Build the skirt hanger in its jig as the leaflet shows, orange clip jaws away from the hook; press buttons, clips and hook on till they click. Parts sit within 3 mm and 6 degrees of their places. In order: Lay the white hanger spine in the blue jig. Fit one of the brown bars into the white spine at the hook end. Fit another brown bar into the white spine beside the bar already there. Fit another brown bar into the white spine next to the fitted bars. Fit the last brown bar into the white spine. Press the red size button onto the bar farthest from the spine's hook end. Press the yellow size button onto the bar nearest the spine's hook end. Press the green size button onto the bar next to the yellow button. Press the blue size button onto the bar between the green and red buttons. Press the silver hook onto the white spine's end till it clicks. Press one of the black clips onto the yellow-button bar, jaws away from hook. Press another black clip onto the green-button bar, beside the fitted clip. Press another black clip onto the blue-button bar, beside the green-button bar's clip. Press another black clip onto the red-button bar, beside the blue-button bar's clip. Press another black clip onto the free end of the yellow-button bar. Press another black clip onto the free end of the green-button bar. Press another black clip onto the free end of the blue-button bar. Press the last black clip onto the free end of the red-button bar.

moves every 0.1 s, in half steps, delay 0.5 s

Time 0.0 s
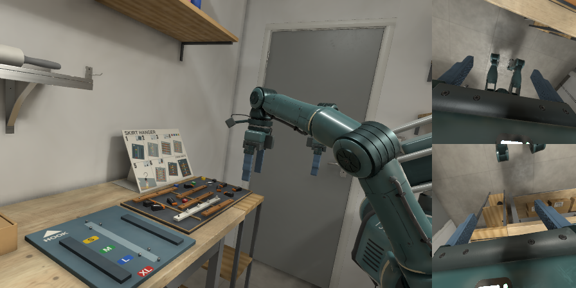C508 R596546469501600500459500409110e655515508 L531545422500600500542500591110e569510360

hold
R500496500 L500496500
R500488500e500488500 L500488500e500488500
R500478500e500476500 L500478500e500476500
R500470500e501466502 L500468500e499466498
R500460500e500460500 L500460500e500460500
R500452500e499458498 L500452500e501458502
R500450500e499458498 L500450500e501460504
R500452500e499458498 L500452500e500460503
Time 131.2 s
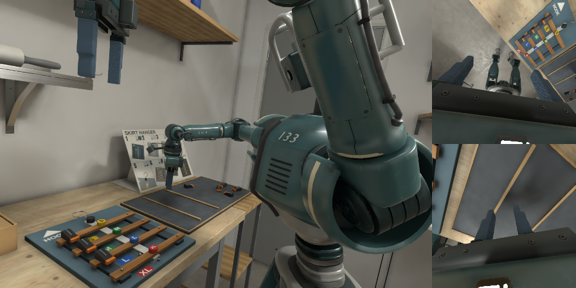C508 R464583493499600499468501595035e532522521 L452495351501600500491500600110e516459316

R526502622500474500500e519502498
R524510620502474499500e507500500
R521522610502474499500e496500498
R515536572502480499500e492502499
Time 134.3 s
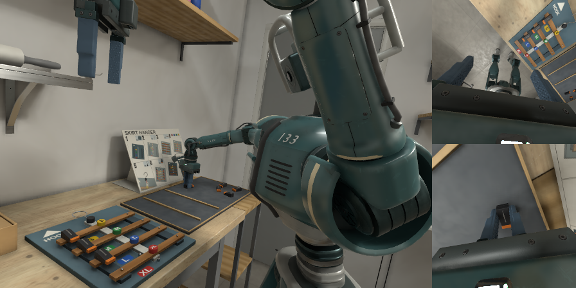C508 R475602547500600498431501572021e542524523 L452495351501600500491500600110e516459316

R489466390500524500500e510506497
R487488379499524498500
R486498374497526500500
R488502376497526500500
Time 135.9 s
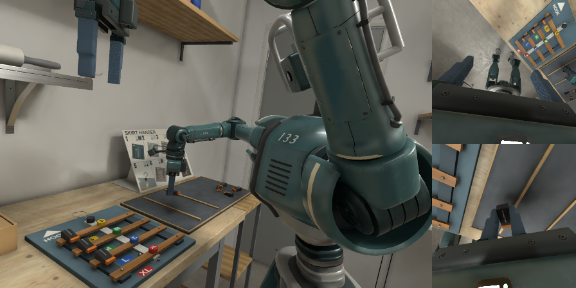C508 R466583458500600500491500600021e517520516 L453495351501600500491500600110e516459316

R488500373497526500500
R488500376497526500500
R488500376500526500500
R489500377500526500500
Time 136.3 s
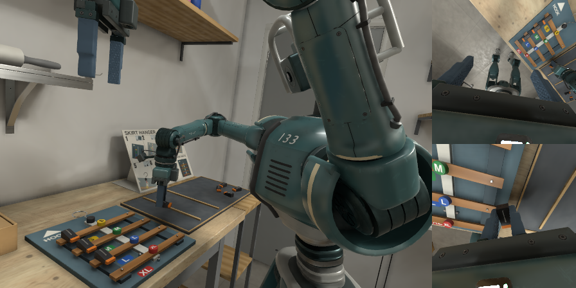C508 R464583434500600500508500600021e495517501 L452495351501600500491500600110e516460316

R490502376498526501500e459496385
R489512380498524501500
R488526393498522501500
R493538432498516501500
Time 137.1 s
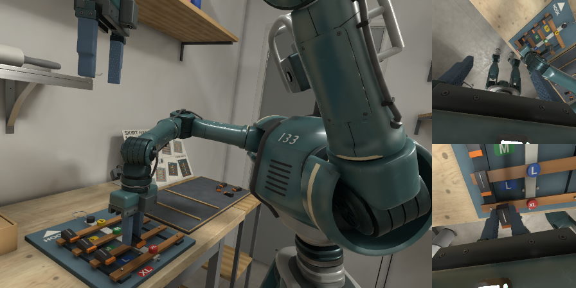C508 R459586380501600500545499589021e471519453 L452495351501600500491500600110e516459316

hold
R498506504502500499500
R498514504
R498516501502498499500
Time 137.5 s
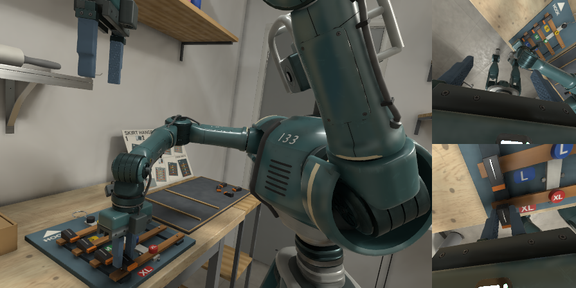C508 R459592376500600499549500587021e471522449 L452495351501600500491500600110e516459316

R500518500
R500530500
R500540500
R501538502
R500538503
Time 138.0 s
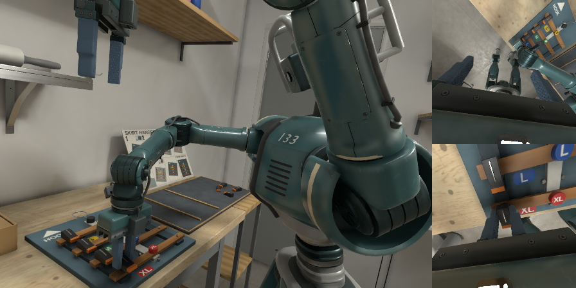C508 R459594377501600500549499587021e471524449 L452495351501600500491500600110e516459316

hold
hold
R500520503
R501504502
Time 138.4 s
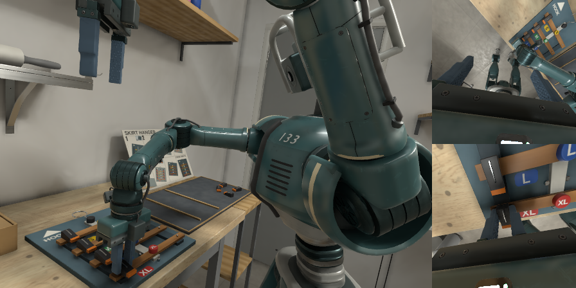C508 R459596376500600500549500587021e471525448 L453495351500600500491500600110e516459316

R501502502
R501502502500500500514
hold
R498500501
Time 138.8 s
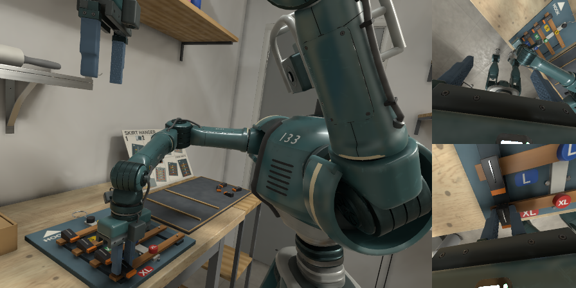C508 R459596376501600500548499587021e471525448 L453495351500600500491500600110e516459316

hold
hold
hold
R500476500
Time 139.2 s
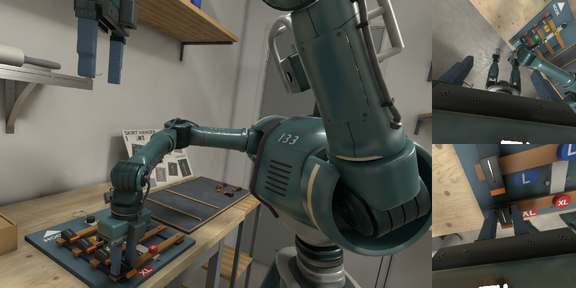C508 R459596377501600500548499587035e471525449 L453495351501600500491500600110e516460316

R502454506
R509442538499502498500
R517444575499504498500
R522462604500506500500
R526484619500506500500
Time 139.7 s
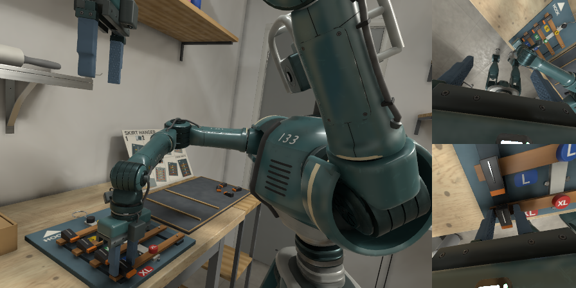C508 R459596377501600501548499587035e471524449 L452495351501600500491500600110e516459316

R527498620502506499500
R528502622502506499500e555492614
R527502620500504500500
R528502622500504500500
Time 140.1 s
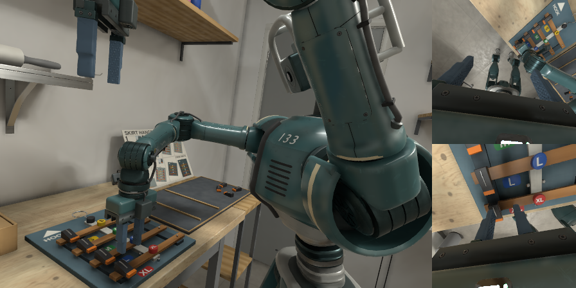C508 R461584388501600500550500586035e473517465 L452495351501600500491500600110e516459316

R531502622502506499500
R534502620502506499500
R537502620502506499500
R540500618502506499500
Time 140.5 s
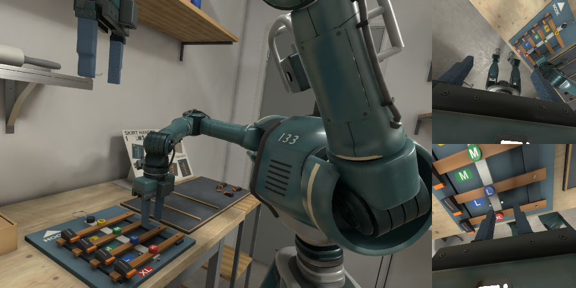C508 R468583418500600499554500584035e486516491 L452495351501600500491500600110e516459316

R545500617502506499500
R548500615
R552502614502504499500
R557502613500506500500
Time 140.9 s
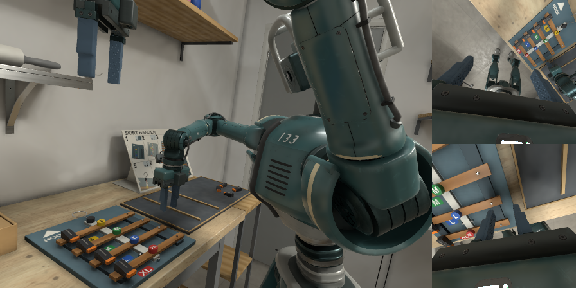C508 R475583445500600499558500581035e509519512 L452495351501600500491500600110e516459316

R560500610500508500500e644524497
R563500608503506500500e633528483
R567502607503506500500e624524470
R569500606502506499500e614512465
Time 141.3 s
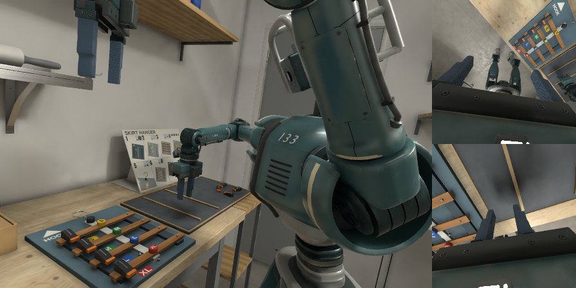C508 R484583467501600499560500580035e540523522 L452495351501600500491500600110e516459316

R569500603502506499500e596506461
R572500604502506499500e584508458
R572500604500504500500e569506459
R574502602500504500500e559500462
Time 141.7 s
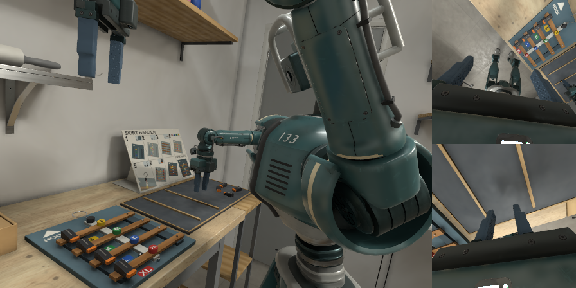C508 R498583491500600499564501577035e571528519 L452495351501600500491500600110e516459316

R570512598502506499500e541498471
R564522590502506499500e529502478
R540534558e516506488
R518540527e502512496
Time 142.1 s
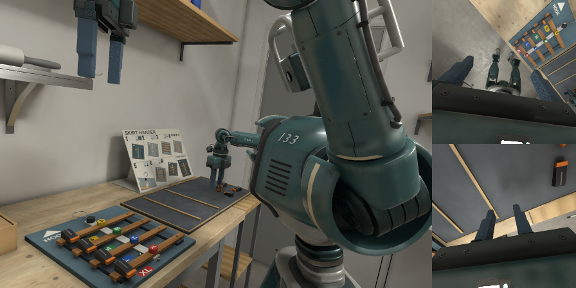C508 R513583514500600499568501574035e590530510 L452495351501600500491500600110e516459316

R503526508e502504499
hold
hold
R498500501
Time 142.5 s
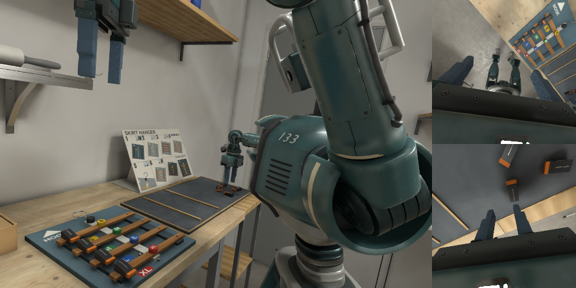C508 R528588535500600498570501571035e597531505 L453495351501600500491500600110e516459316

hold
R499504498
R498520497
R498536497
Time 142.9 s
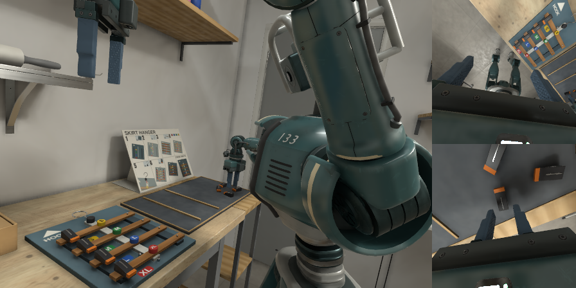C508 R529591536500600499570501571035e597531505 L452495351501600500491500600110e516459316

R499542498500502500500e497514500
R499542498e497516500
R500530500
R500518500
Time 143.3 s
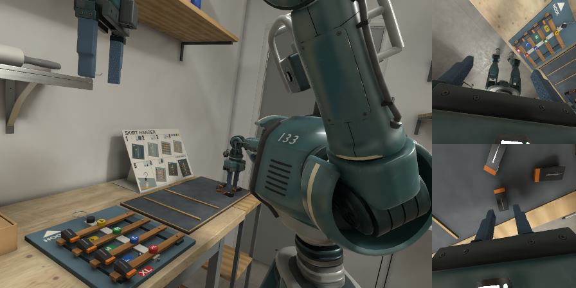C508 R529592536500600499570501571035e597531505 L452495351501600500491500600110e516459316

R500508500
hold
hold
R500500500500500500477
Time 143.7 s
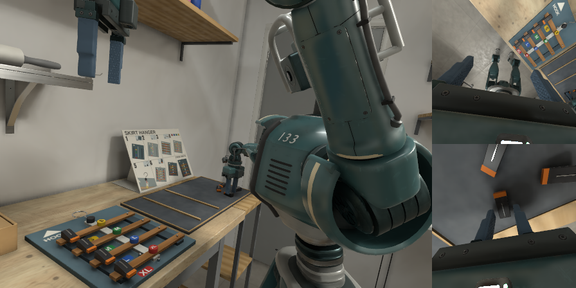C508 R528601536500600499571501570035e596534506 L452495351501600500491500600110e516459316

hold
hold
hold
hold
